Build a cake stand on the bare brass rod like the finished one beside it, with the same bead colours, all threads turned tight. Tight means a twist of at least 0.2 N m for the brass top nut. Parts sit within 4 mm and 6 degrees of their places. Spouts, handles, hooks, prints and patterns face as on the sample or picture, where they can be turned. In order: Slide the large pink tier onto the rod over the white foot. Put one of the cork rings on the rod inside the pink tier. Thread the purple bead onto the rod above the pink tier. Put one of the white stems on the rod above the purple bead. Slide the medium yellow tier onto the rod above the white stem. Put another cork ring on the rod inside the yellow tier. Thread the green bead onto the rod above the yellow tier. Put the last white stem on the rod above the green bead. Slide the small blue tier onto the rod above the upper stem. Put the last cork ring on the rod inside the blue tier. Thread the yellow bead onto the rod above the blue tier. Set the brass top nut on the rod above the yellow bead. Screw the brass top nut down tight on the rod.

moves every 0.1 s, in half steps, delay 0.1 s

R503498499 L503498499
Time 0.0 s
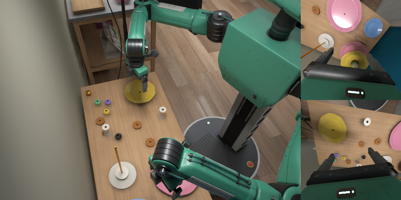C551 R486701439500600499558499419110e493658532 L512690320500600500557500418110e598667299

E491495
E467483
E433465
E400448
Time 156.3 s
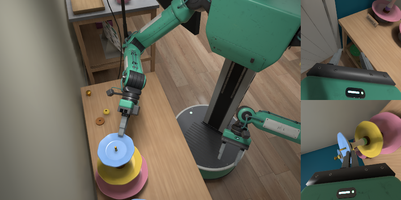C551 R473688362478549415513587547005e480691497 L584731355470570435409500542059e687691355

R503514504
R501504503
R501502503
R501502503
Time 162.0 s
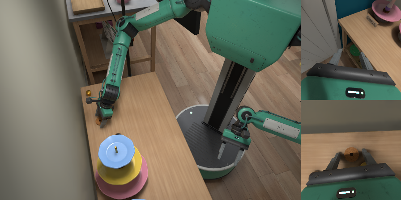C551 R433757420462591482458500591071e471676516 L584731355470570435409500542059e687691355

R502498501500500500460
R502498501500500500460
R502498501500500500490
R502498501500500500490
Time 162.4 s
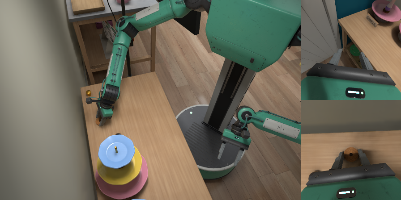C551 R433757420462591482458500591048e471676516 L584731355470570435409500542059e687691355

R502498501500500500490
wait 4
R502492501
R502484501
R500472500
R503462499
R506448497
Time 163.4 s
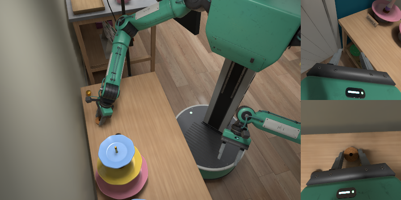C551 R433754420462591482458500591048e470674517 L584731355470570435409500542059e687691355

R509438491500496500500
R515430481500494500500
R522426471500490500500
R529420461500486500500
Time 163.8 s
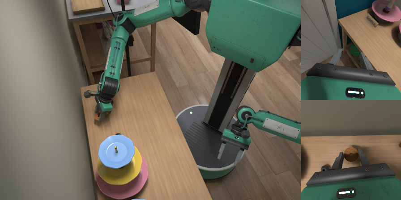C551 R435739416462591481454500589048e467669518 L584731355470570435409500542059e687691355

R536418453500484500500
R538416448500484500500
R539416446500484500500
R540416444500482500500
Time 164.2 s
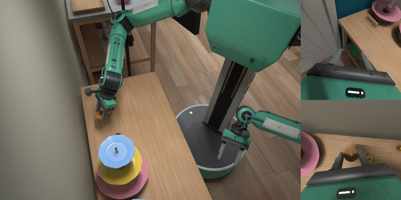C551 R443721406465591476444500583048e464666511 L584731355470570435409500542059e687691355

R540416444500482500500
R543418443500482500500
R544422442500480500500
R546430438500478500500
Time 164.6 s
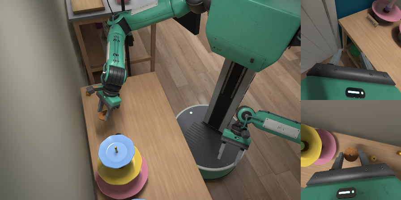C551 R450705395468591472434500575048e462664503 L584731355470570435409500542059e687691355

R550436434500478500500
R553444428500476500500
R555450425500474500500
R557454424498474499500
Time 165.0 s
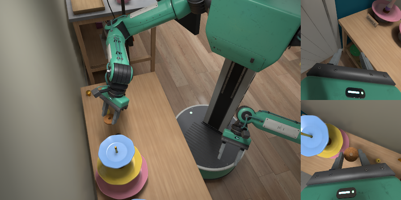C551 R462690378474591467421500561048e462661484 L584731355470570435409500542059e687691355

R556458427498476499500
R547464439500480500500
R536470451500484500500
R526480466500488500500
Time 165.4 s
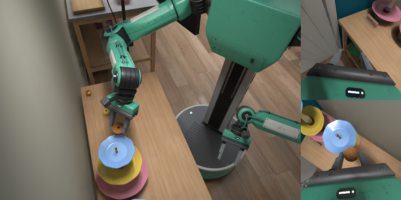C551 R473682363480591463412500547048e464659470 L584731355470570435409500542059e687691355

R516486481498492499500
R508494493
R503496499
hold
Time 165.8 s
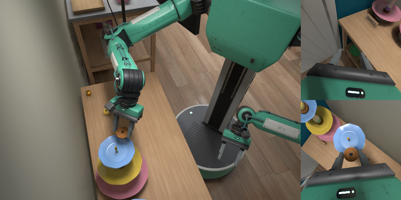C551 R476680359483591461409500542048e465658467 L584731355470570435409500542059e687691355

hold
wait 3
R500500504
hold
hold
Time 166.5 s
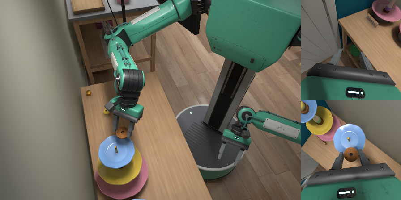C551 R476680360483591461409501542048e464658467 L584731355470570435409500542059e687691355

hold
R498496495
R495496488
R490496477
